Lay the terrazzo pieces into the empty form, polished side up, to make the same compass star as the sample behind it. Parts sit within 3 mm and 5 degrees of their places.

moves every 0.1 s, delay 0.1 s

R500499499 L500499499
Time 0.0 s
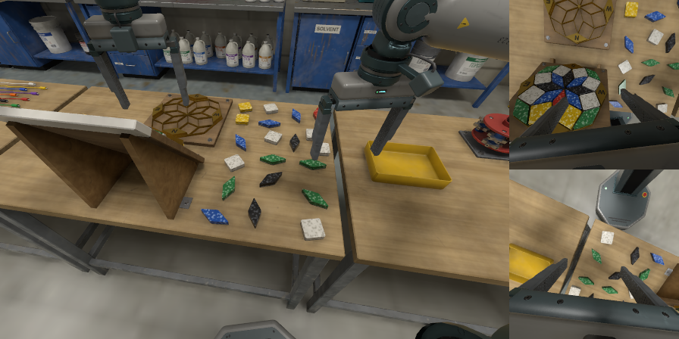C548 R550587337500600500400500491128e631533316 L442574367500600500600500509128e380518311 E494548

R500497499 L500497499
R500493499e499495501 L500493499e502495502
R499487499e499488501 L500487499e501489501
R499479498e499481501 L499479498e501481501
R499472498e498476502 L499472498e502476501
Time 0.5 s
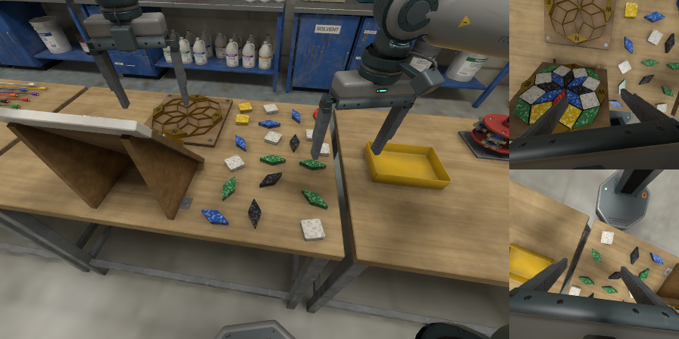C548 R550587337500600500400500491128e631532315 L442573367500600500600500509128e380517311 E494548

R499467498e498473501 L499467498e502473501
R500469499e498473501 L500469499e502474502
R500470499e499473501 L500470499e502474502
R500471499e499473501 L500471499e502474502
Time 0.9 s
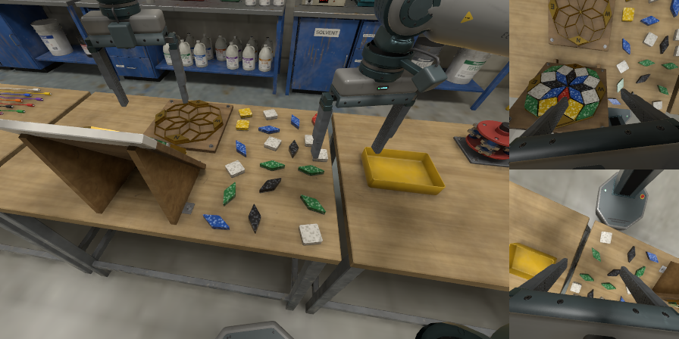C548 R550585337500600500400500491128e631532316 L442572367500600500600500509128e380517310 E494548

R500472499e499474501 L500472499e501474502
R499471499e499473502 L500471498e501473502
R499471499e499472502 L500471498e501472502
R499468499e499470501 L499469498e501471502
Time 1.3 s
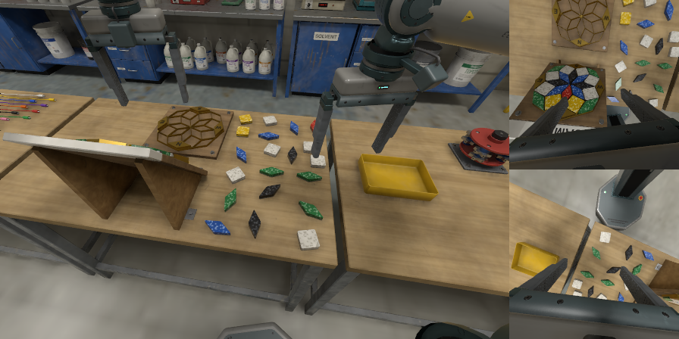C548 R550585337500600500400500491128e631532315 L442572367500600500600500509128e380517311 E494548

R500468499e499470501 L499469499e502471501
R500470498e499472501 L499471499e502473502
R500472498e499473501 L500471499e502473502
R500472498e499473502 L500471499e502473502
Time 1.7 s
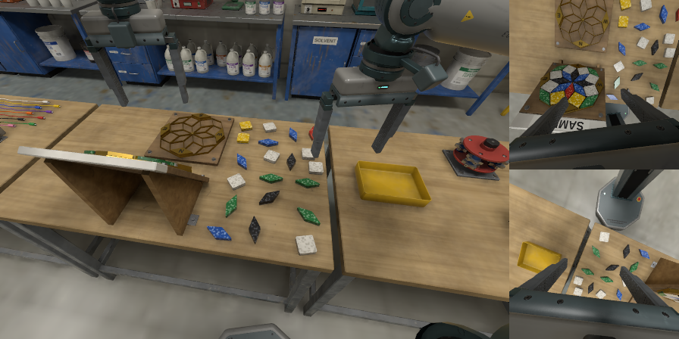C548 R550585337500600500400500491128e631532315 L442572367500600500600500509128e380517310 E494548

R499471499e499472502 L500471498e501472502
R499469499e499471502 L500470498e501471502
R499469499e499471502 L499470498e501471502
R499471499e499472501 L499471499e501472502
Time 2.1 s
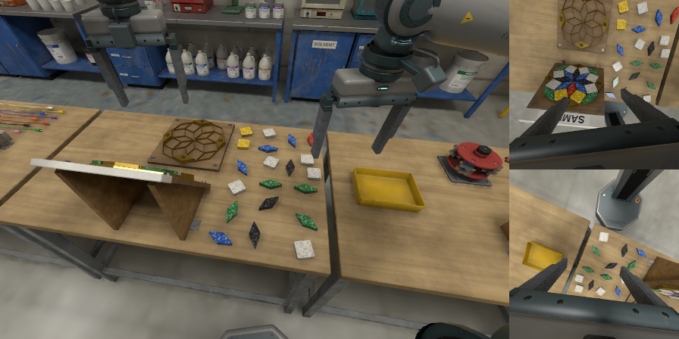C548 R550586337500600500400500491128e631532315 L442572367500600500600500509128e380517310 E494548

R500477499e499475501 L499476499e501476502
R500484499e500483501 L500484499e501483502
hold
hold
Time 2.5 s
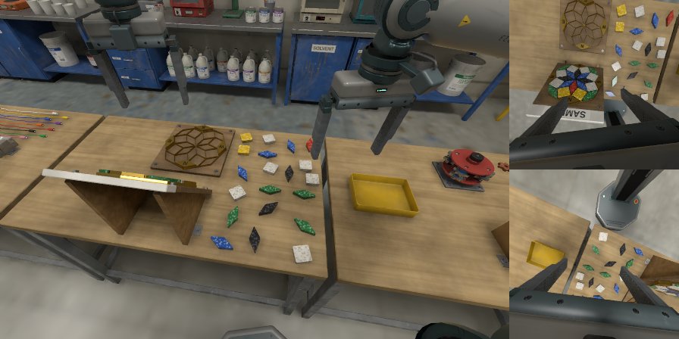C548 R550587337500600500400500491128e631532315 L442573367500600500600500509128e380517311 E494548

hold
hold
hold
B501501502
B506505511
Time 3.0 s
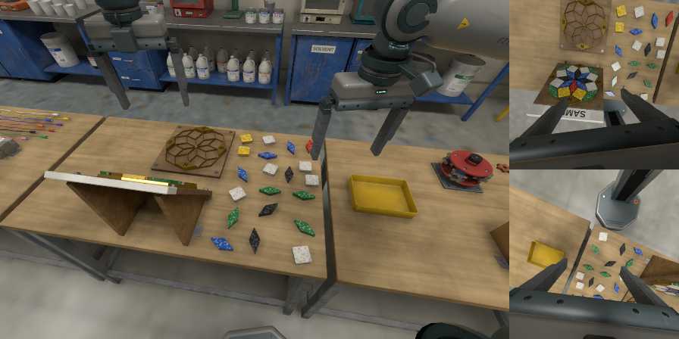C548 R550587337500600500400500491128e631533315 L442574367500600500600500509128e380517310 E494548

B514511524
R496499500 B523518539
B530524552
B536529564
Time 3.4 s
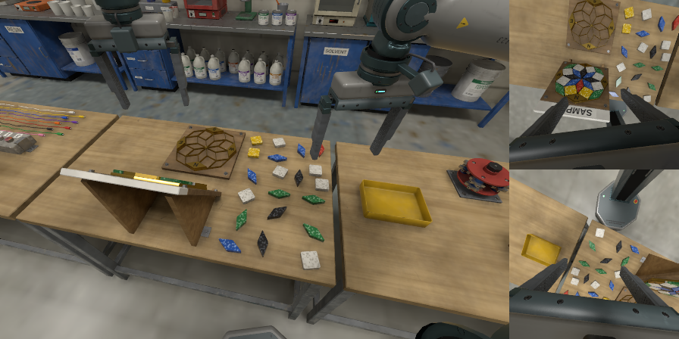C548 R549587338499600500400499491128e629533317 L442573368499600500600501509128e377518312 E494548

B540533571
B542536576
B543537578
B542536577
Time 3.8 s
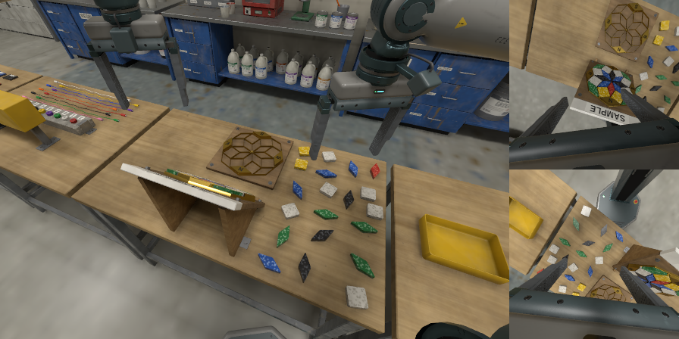C548 R550587337500600499400500491128e626532321 L442574367500600499600500509128e374518308 E494548

B539533572
B535530565
L501498497 B530525555
B524519542
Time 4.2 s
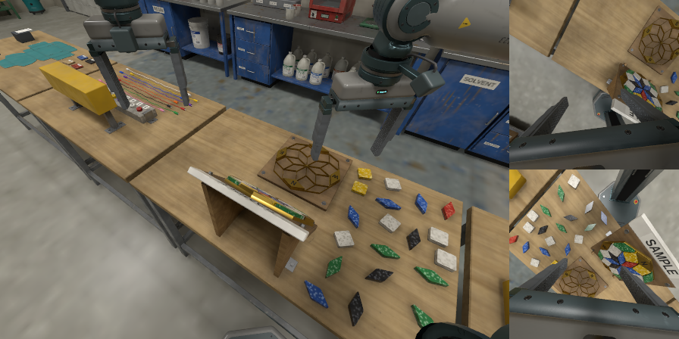C549 R550587337500600499400500491128e632532314 L443574367500600500600500509128e380517309 E494548

B515512528
B507505513
hold
hold
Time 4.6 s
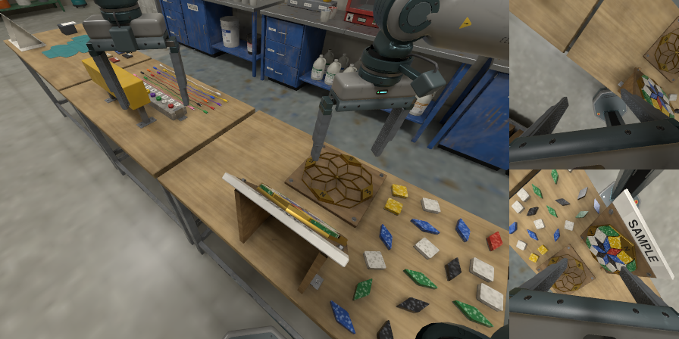C549 R551587336501600499400501491128e633532314 L443574366501600500600499509128e381517309 E494548

hold
hold
hold
hold
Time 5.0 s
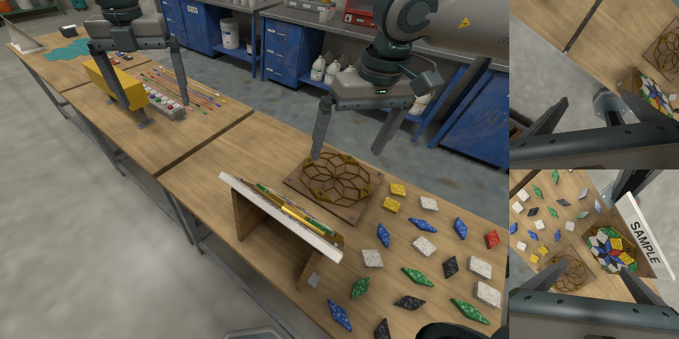C548 R550587337500600500400500491128e630533316 L442574367500600500600500509128e379517311 E494548

hold
hold
hold
hold
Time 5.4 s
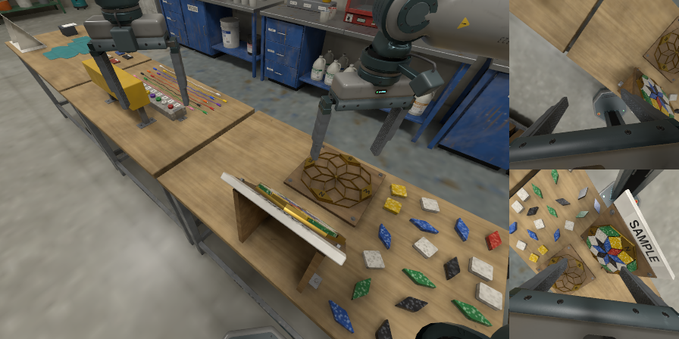C548 R550587337500600500400500491128e631532315 L443574367500600500600500509128e380517310 E494548

hold
hold
hold
E494504
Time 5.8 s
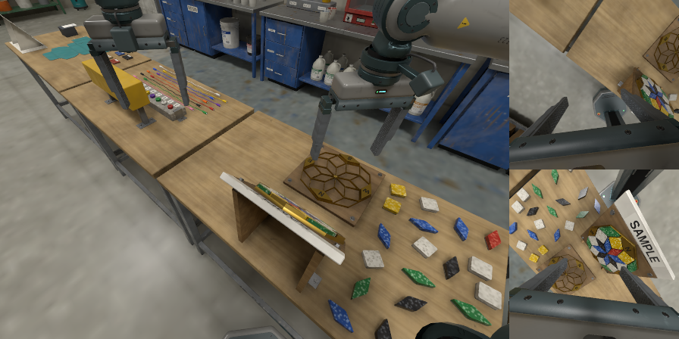C548 R550587337500600500400500491128e631533315 L442574367500600500600500509128e380517311 E494548

E474516
E452531
E441538
E452531
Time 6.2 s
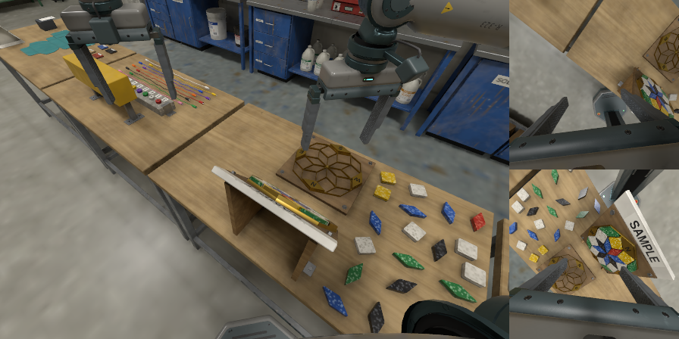C550 R545587340500600500401500486128e627532322 L436573365500600500599500514128e376517305 E491550

hold
hold
hold
hold
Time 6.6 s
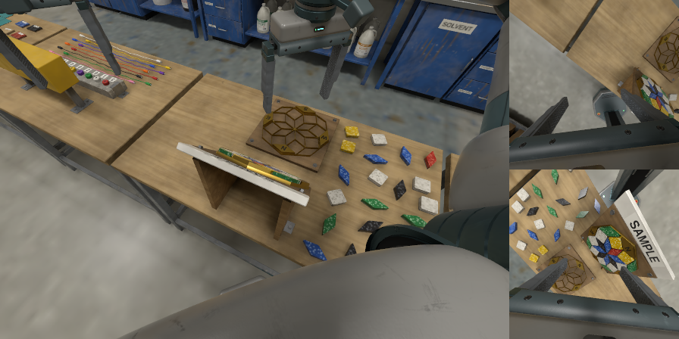C557 R523584348500600500405500467128e607530346 L411571352500600500595500533128e364515282 E480557

hold
hold
R505507500500502500460
R511515501500504500460
R521529503500507500460
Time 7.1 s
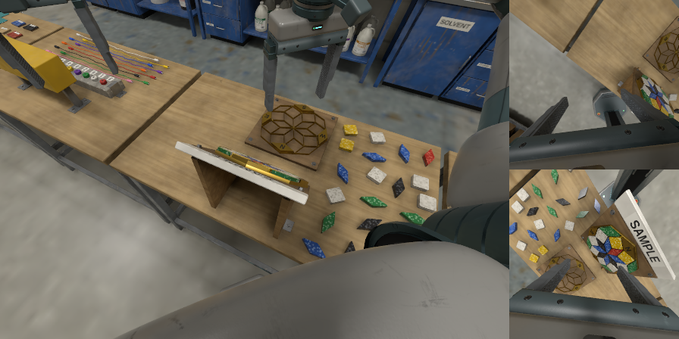C557 R523585349500600500405500468099e607530347 L411571351500600500594500533128e364514281 E480557

R529539505500509500465
R536549506500510500500
R540555507500510500500e538531478
R542559508501510500500e538532475
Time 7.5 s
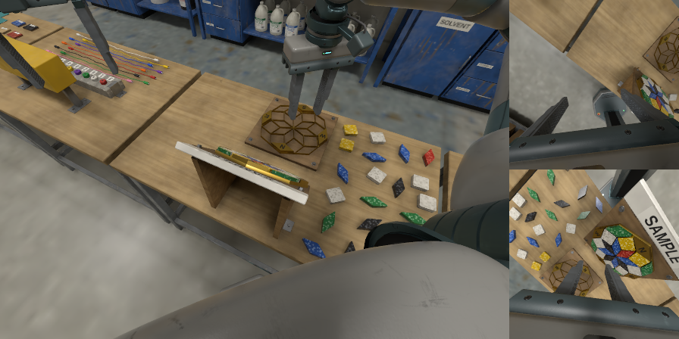C557 R532598350500600499403500477053e615537343 L411571351500600500594500533128e364514281 E480557

R543561508501510500500e538529472
R543561508501510500500
R543561508500510500500
R543561508500510500500
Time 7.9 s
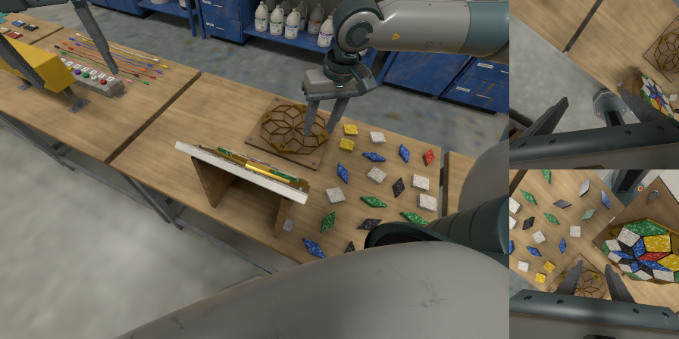C557 R545617353500600500401500487053e627546335 L411571351500600500594500533128e364514281 E480557

R544561508500510499500
R544561508501509499500
R543561508501510499500
R543561508501510500500
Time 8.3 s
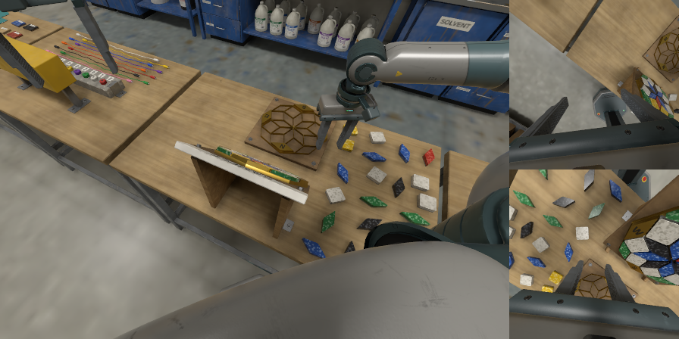C557 R559636356500600499400500498053e636554325 L411570351500600500594500533128e364514281 E480557

R543561508501510500500e513512482
R543561508501510500500e510509486
R543560508501510500500
R540556507501510500500
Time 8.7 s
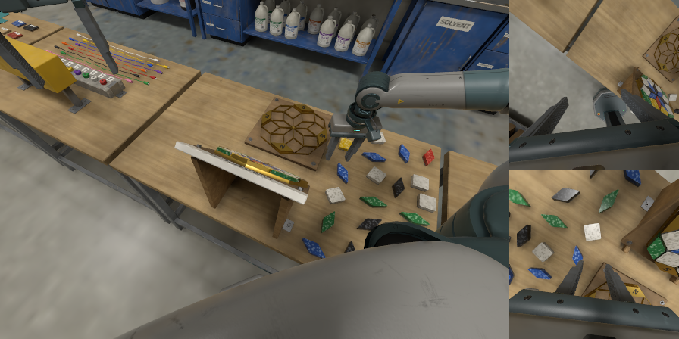C557 R573657359500600499400500509053e640559319 L411571351500600500594500533128e364515281 E480557

R536549506501509500500
R529539505501509500500
R522529503501508499500
R513517502
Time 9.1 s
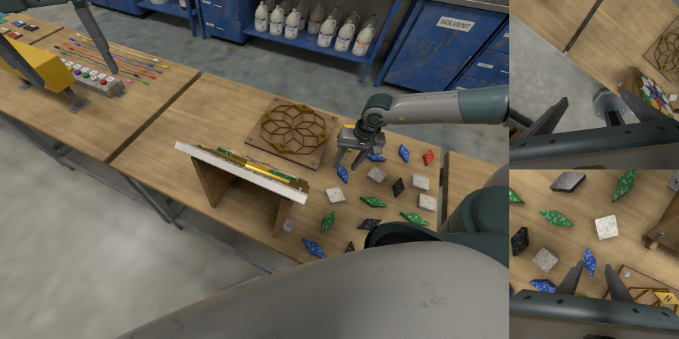C557 R584672361500600499402500519053e642561316 L411571351500600500594500533128e363515281 E480557

R506508500
R501502500500501500500
hold
hold
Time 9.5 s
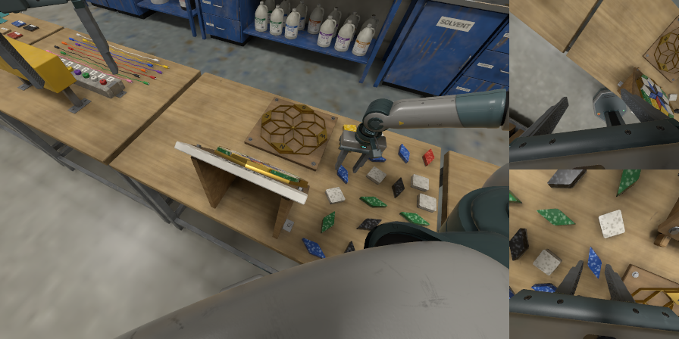C557 R586676362500600500403500523053e642563316 L411571351500600500594500533128e364515281 E480557

hold
R499505498
R498512498500501500500
R498516498
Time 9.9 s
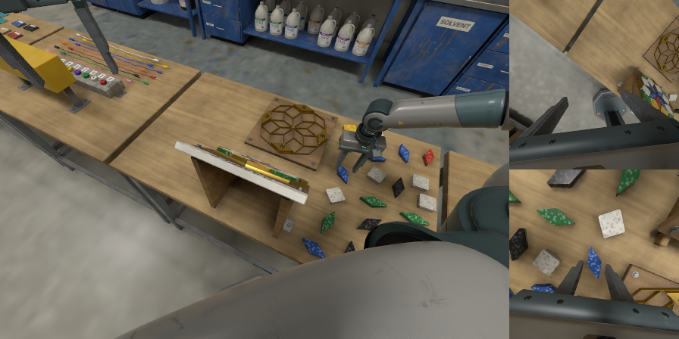C557 R586676362500600500403500523053e642563316 L411571351500600500594500533128e363515281 E480557

R498516498
R499512499
R500508499
hold
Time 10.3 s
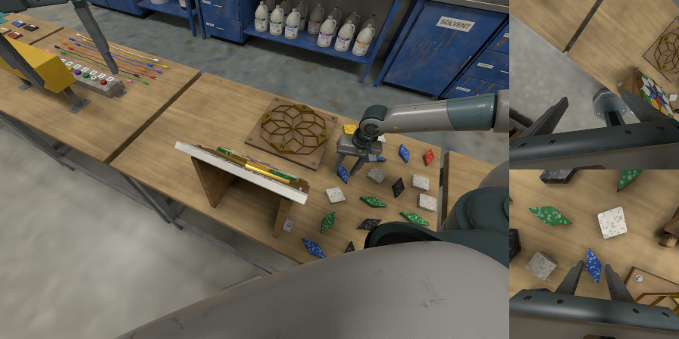C557 R586681362500600499403500524053e640565318 L411571351500600500594500533128e364515281 E480557

hold
hold
R499499499501500500460
R499499499501500500460
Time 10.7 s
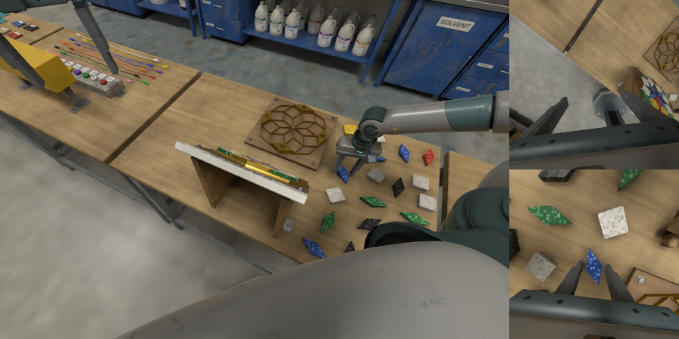C557 R586682362500600499403500524053e640565318 L411571351500600500594500533128e364515281 E480557

R499499498500500500464
R499499498500500500500
R500497499
R500490499
R499482500
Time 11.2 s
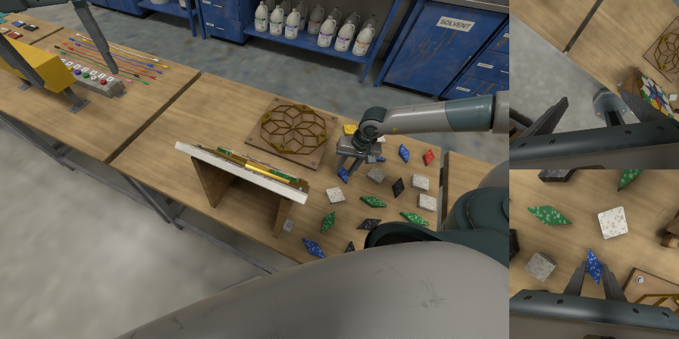C557 R586682362500600500403500524036e640565318 L411571351500600500594500533128e364515281 E480557

R495472504500499500500
R490467510500498500500
R481468520500497500500
R472473529500496500500
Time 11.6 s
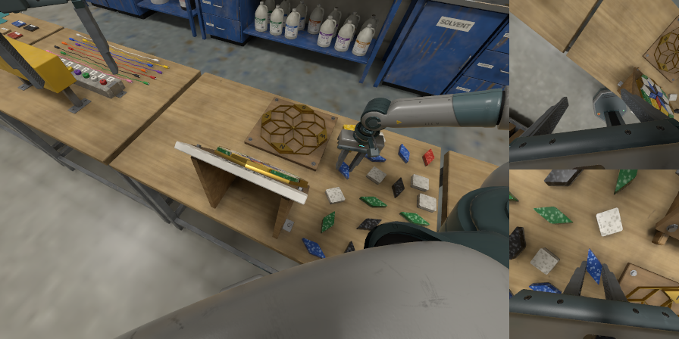C557 R584674364500600500403500523036e641563317 L411571351500600500594500533128e363515281 E480557

R463481540500496500500e469503537
R457487548500496500500e461503544
R453492552500496500500
R452495553501496499500
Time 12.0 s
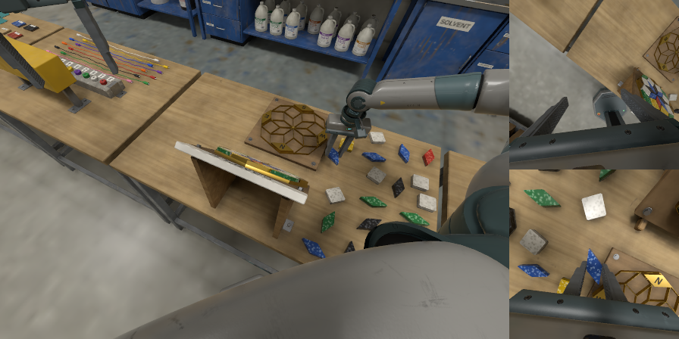C557 R575669374500600499402500519036e634563326 L411571351500600500594500533128e363515281 E480557

R451496553501496499500
R451497553501496500500
R455500549501495500500
R460503543501495500500
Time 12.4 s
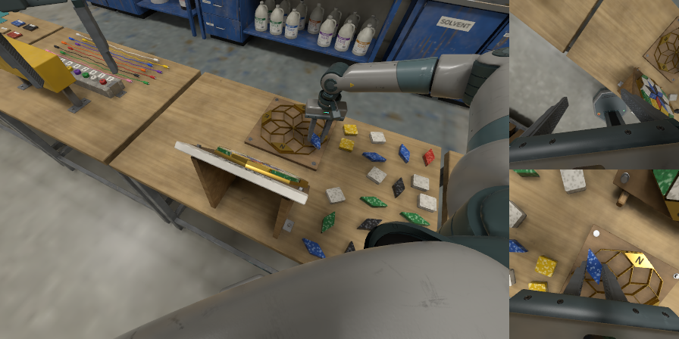C557 R559668393500600499401500514036e619566340 L411571351500600500594500533128e364514281 E480557

R468507534501496500500
R477509525501497500500
R486507514501498500500
hold
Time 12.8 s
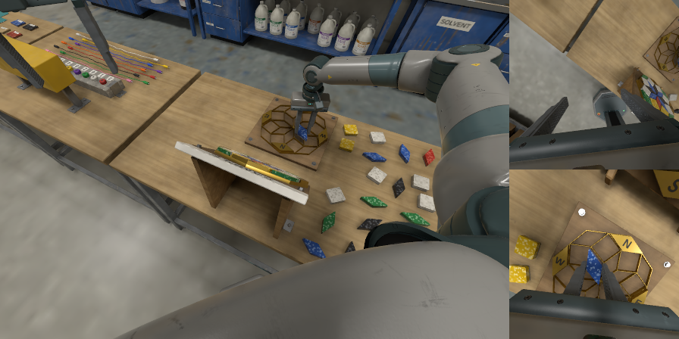C557 R549671404500600499400500510036e605569348 L411571351500600500594500533128e364514281 E480557

hold
R499499499
hold
hold
hold
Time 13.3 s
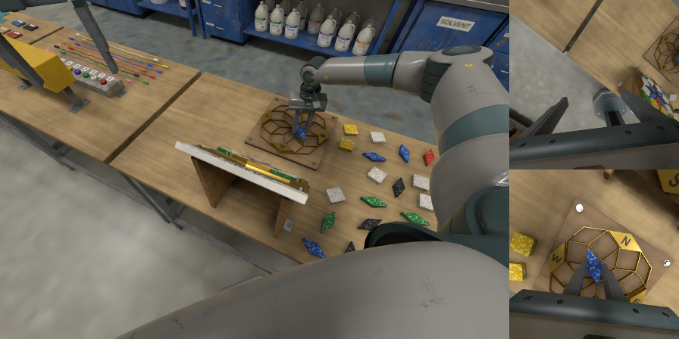C557 R548671406500600500400500509036e603570349 L411571351500600500594500533128e364514281 E480557

hold
R500497498
R500497497
hold
R499498498
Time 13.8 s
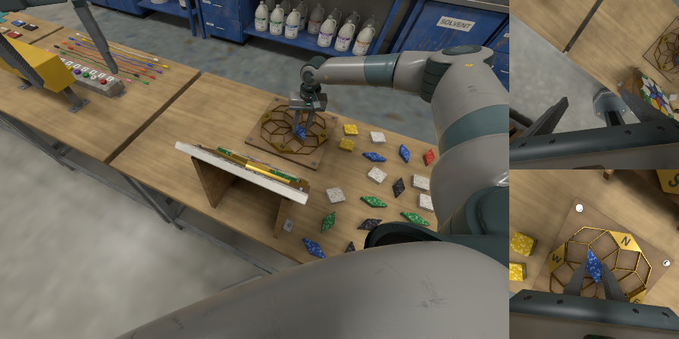C557 R548671406500600500400500509036e603570349 L411571351500600500594500533128e364514281 E480557

hold
hold
R500505499
R500511499500499500500
R500515499
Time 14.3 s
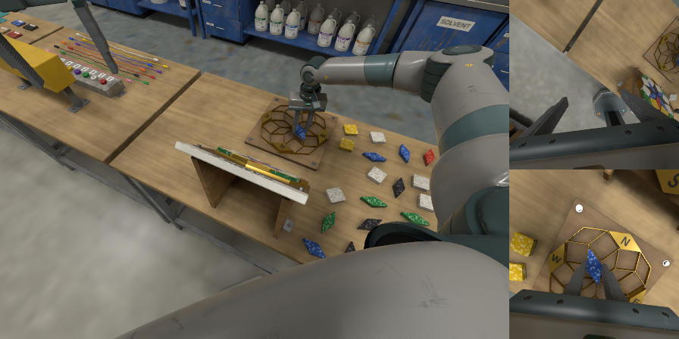C557 R548671406500600500400500509036e603570349 L411571351500600500594500533128e364514281 E480557

R500514499
R500511499
R500507499500500500510
R500504498500500500507
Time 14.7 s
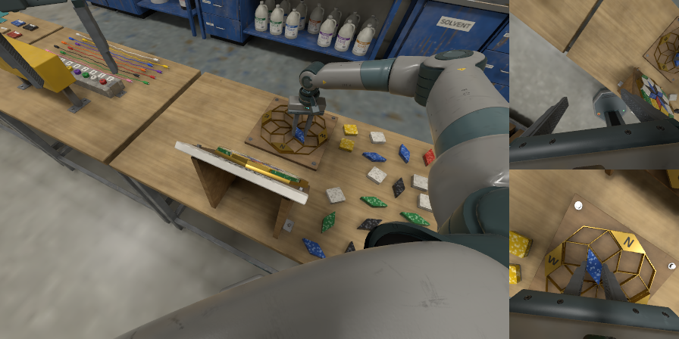C557 R548676406500600500400500508036e601573349 L411571351500600500594500533128e364514281 E480557

hold
hold
hold
hold
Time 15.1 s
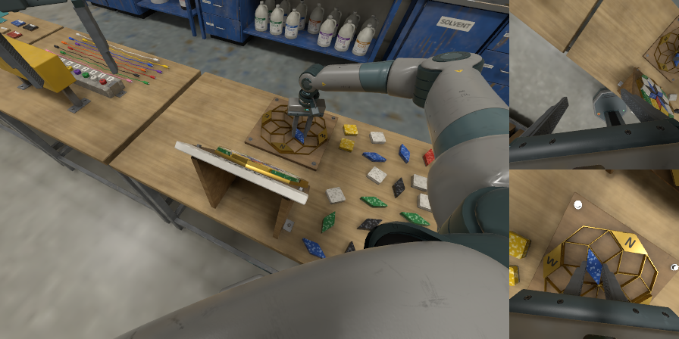C557 R548678405500600499400500508040e601573349 L411571351500600500594500533128e364514281 E480557

R500497499
R500490499
R500482498501501500500
R505477495501506500500
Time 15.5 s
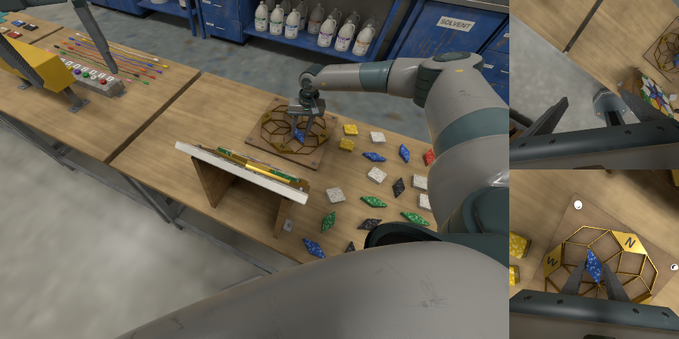C557 R548677406500600499400500508043e601573349 L411571351500600500594500533128e364514281 E480557

R511477490500511500527
R522480484500517500500e523486490
R531484477500522500500
R542489470500524500500
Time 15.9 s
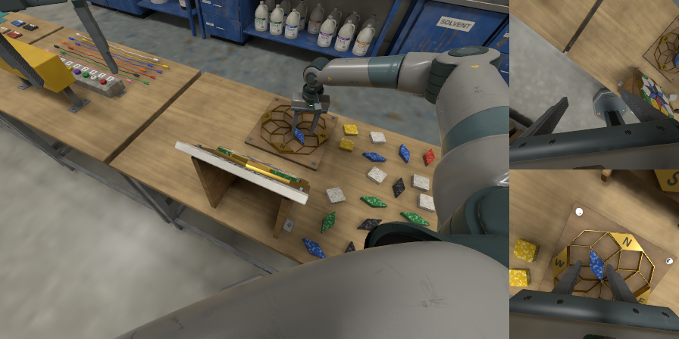C557 R551670403500600500402500517070e607569347 L411571351500600500594500533128e364514281 E480557

R549492464500526500500
R553495460500526500500
R555497459499526500500
R556498459499525500500
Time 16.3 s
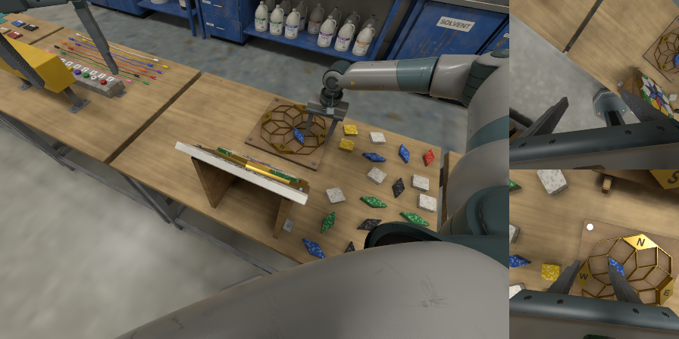C557 R565668394500600500410500543070e621566338 L411571351500600500594500533128e364515281 E480557

R556499458499525500500
R555499458500525500500
R555499459500526500500
R555499459500526500500
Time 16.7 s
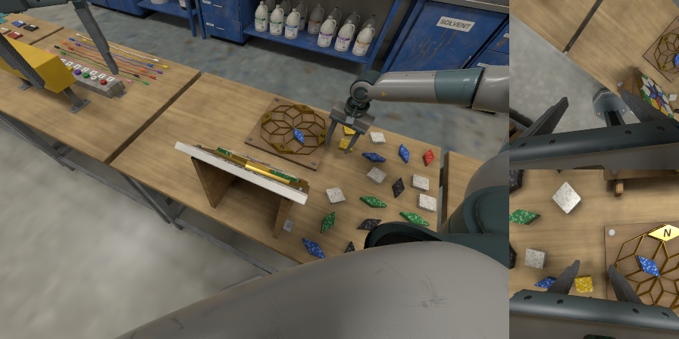C557 R580668382500600500423500564070e635563325 L411571351500600500594500533128e363515281 E480557

R556498459499526500500
R556498459500526500500
R556498459500526500500
R555499458500525500500
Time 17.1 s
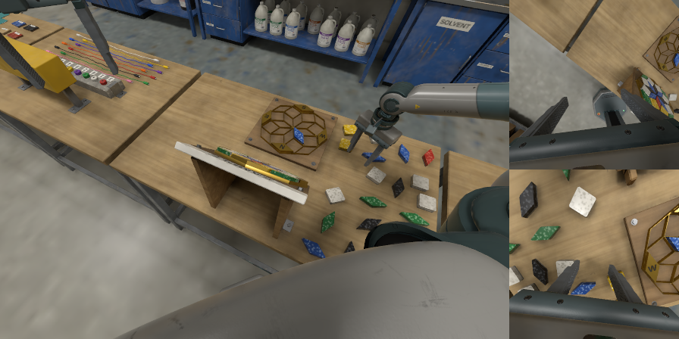C557 R597668370500600500444500583070e646559310 L411571351500600500594500533128e363515281 E480557

R555499458499525500500
R555499459499525500500
R556498459500526500500e518484455
R556498459500526500500e516486454
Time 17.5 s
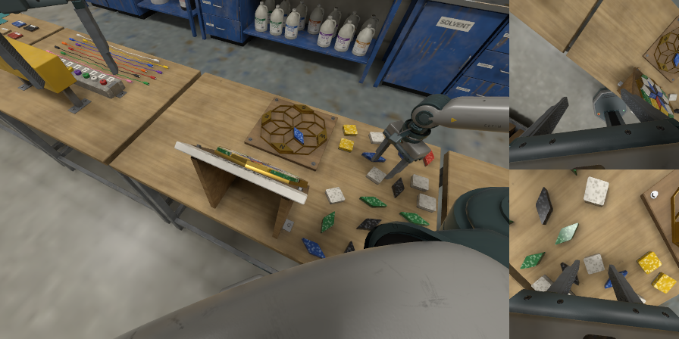C557 R617668356500600500472500596070e654554294 L411571351500600500594500533128e363515281 E480557

R556498459500526499500e514486454
R555498459500526500500e511487457
R554500459500526500500e509487459
R551504462500525500500
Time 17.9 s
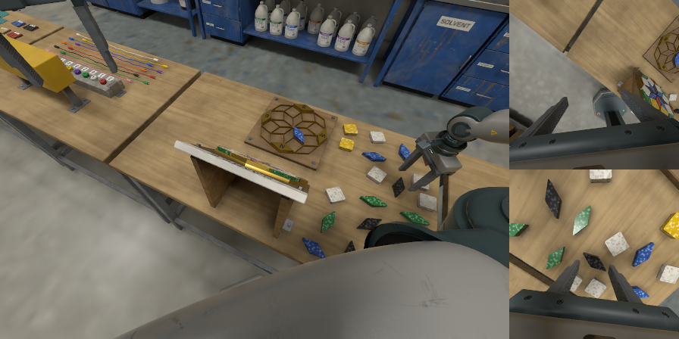C557 R632667345500600500497500600070e658548279 L411570352500600500594500533128e363514281 E480557

R545509466500525500500
R536516473500524499500
R526520480500522499500
R516516488500515499500
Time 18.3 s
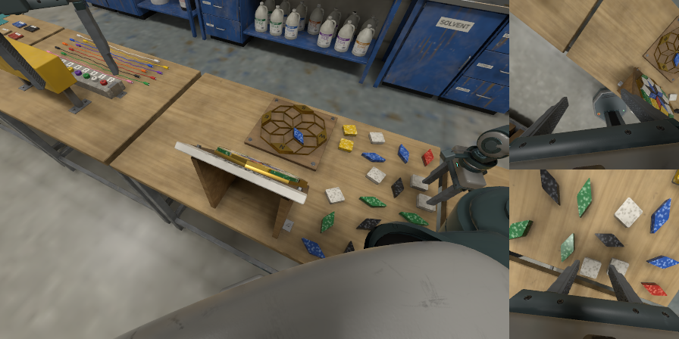C557 R649671332499600500528500596070e660546270 L411571352500600500594500533128e363515282 E480557

hold
hold
hold
R499499498
